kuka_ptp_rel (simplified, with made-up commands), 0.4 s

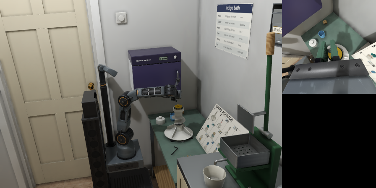R joints 30 1 80 58 93 98, 466 -48 320, 45 72 -53, 85 -53 1, 12. Torso joints 175. Base. Camera 8 -1577 963, 12 93 -36, 99 -15 -6

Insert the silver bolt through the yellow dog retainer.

PTP_REL {A1 0.29, A2 1.16, A3 0.54, A4 -0.43, A5 -0.75, A6 -1.25}
GRIP(0.0)
